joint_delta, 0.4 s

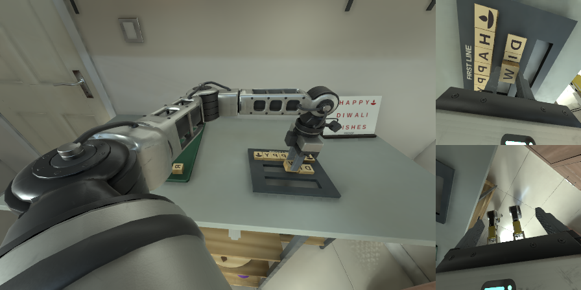R joints 103 36 -80 108 -74 104 -105, 387 -116 184, 0 0 -100, 0 -100 0, 110. L joints 86 38 -83 86 -94 94 5, 503 189 51, 0 0 -100, -68 -73 0, 33. Torso joints 343. Base. Head 52 37. Camera 93 68 390, 49 63 -61, 79 -62 0

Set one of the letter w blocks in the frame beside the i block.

L486496494495490484499487 B500500500
